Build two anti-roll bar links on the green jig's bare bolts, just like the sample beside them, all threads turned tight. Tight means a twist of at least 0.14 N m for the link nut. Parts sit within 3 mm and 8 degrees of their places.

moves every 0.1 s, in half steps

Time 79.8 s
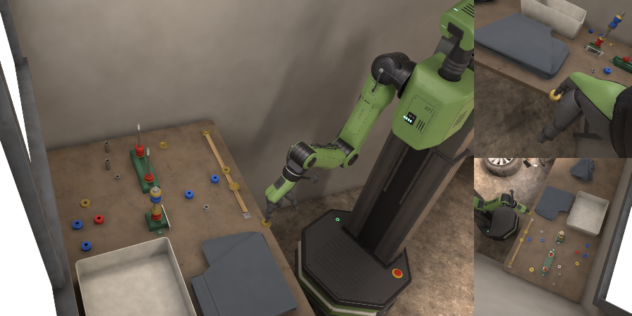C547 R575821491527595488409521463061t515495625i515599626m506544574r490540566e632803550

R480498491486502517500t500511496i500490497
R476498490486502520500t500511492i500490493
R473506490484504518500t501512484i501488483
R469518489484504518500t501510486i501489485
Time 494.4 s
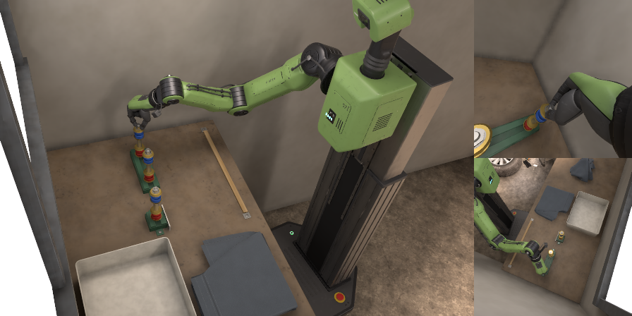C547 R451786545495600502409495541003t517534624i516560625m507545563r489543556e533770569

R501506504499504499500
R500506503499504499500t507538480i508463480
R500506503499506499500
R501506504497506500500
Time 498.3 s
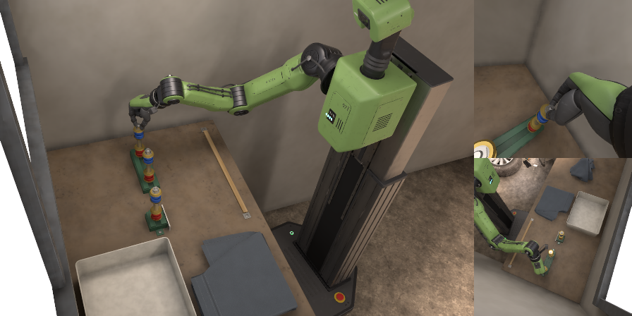C547 R451786545492599494417497556003t515534624i516560625m507545563r489543556e533771570

hold
R501506504497504500500
R501506504497504500500
hold
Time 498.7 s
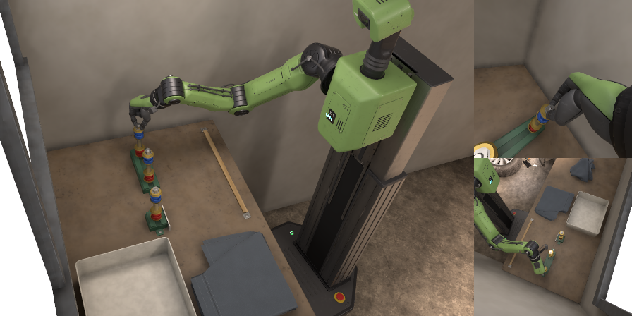C547 R451786545490599492418497557003t515534624i516560625m507545563r489543556e534771570

R501506504497504500500
hold
R501506504499504501500
hold
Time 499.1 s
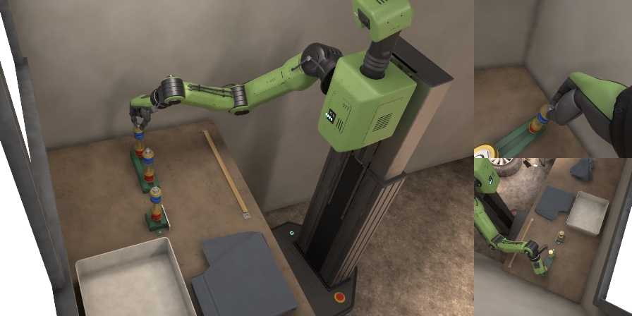C547 R451786545489599491419496559003t514534624i516560625m507545563r489543556e534771571

R501506504497504500500
hold
R501506504497504500500
hold
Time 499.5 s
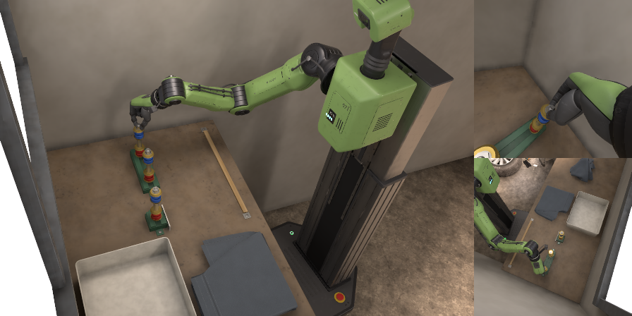C547 R451786545488599490420496560003t514534624i516560625m507545563r489543556e534771571

R501506504497504500500
hold
R501506504497504500500
R501506504497504500500
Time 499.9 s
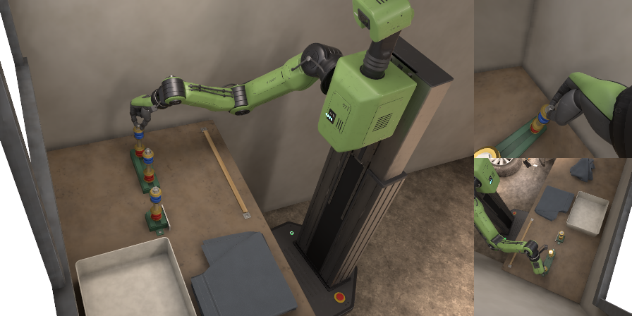C547 R451786545487599489421497562003t514534624i516560625m507545563r489543556e534771571

R501506504497504500500
hold
hold
Rt511538480
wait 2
R501506504499504499500
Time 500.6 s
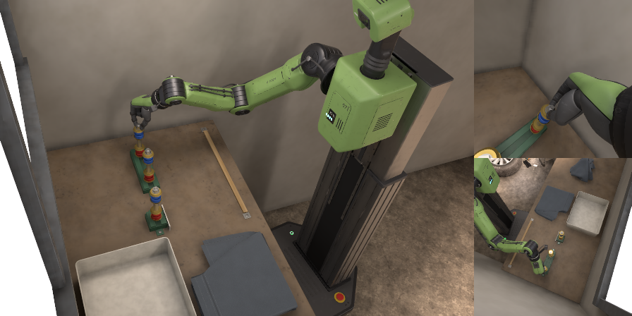C547 R451786545487598489422497562003t514534624i516560625m507545563r489543556e534771571

R501506504497506500500
R501506504496506501500
R501506504497506500500
R501506504497506500500
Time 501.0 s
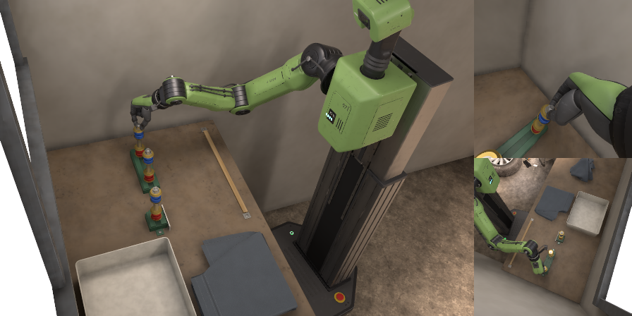C547 R451786545485598487424497564003t514534624i516560625m507545563r489543556e535771572

hold
R501506504497504500500
R501506504497506500500
Rt512538480
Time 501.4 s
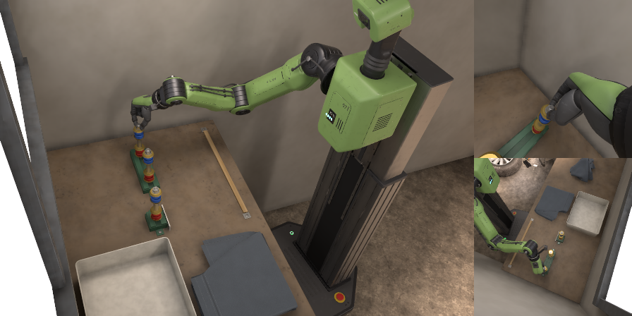C547 R451786545484598486425497566003t514534624i516560625m507545563r489543556e535771572

R501506504497504500500
R501506504497504500500
R501506504497504500500
R501506504497504500500
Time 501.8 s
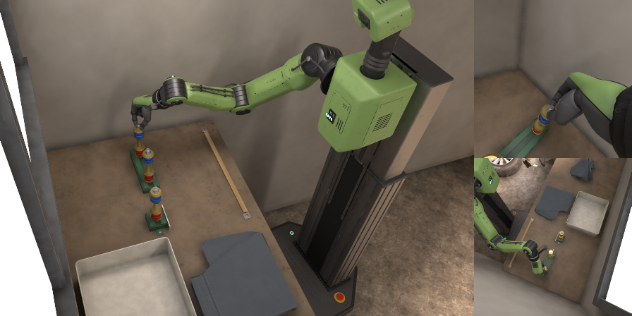C547 R451786545483597485426498568003t514534624i516560625m507545563r489543556e535771572

R501506504497504500500
R501506504497506500500
Rt513539479i508464480
R501506504497504500500
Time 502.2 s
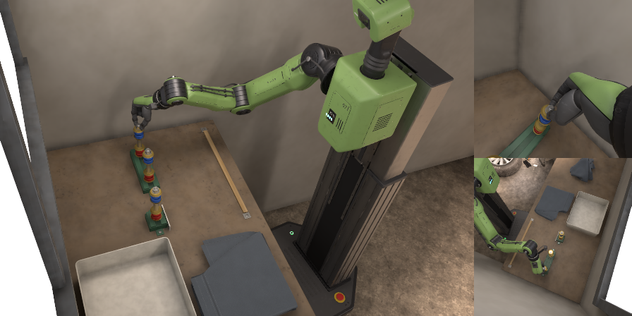C547 R451786545482597484428498569003t514534624i516560625m507545563r489543556e535772572

hold
hold
Ri507469482
hold
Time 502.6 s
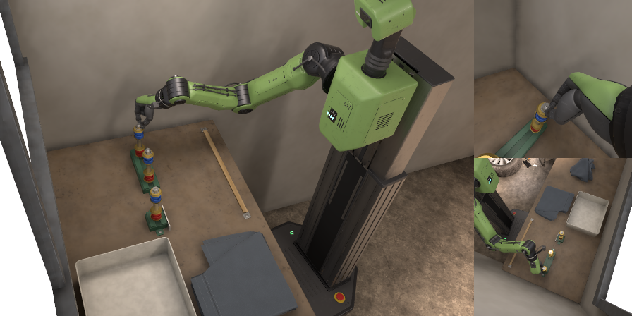C547 R453787547482597484429498570000t518537623i516554624m507545563r489543556e536772573

R487502490t502535481i507469481
hold
hold
R500502494501500499500t507520488i507468481 B500500500
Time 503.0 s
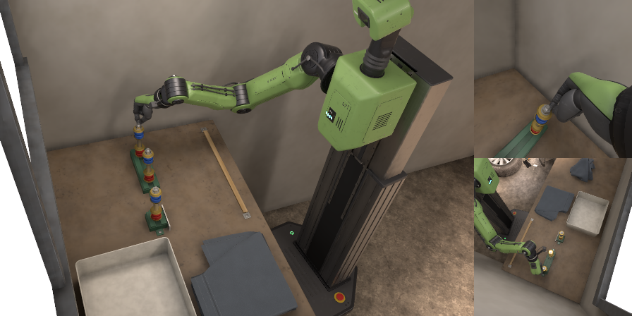C547 R451787547482597484429499571000t511552617i517552623m507545563r489543556e536772573

Rt508519489
R506502492
hold
R500498497500500500500
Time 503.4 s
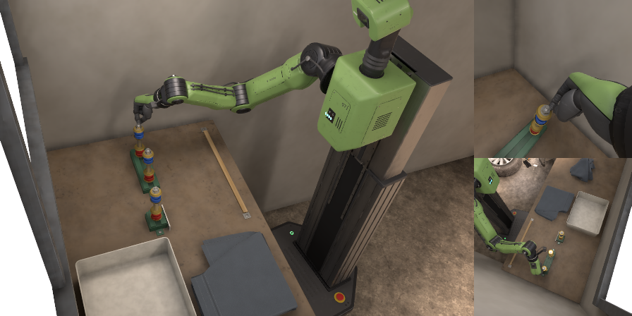C547 R452787548482597485429498571000t509553617i517551623m507545562r489543556e536771574

R501498496t510519489i506470481
hold
Ri507473483
Rt509518489
Rt508513491i506477486m500500501r500500501
Rt506497499i503494497m500500502r500499504
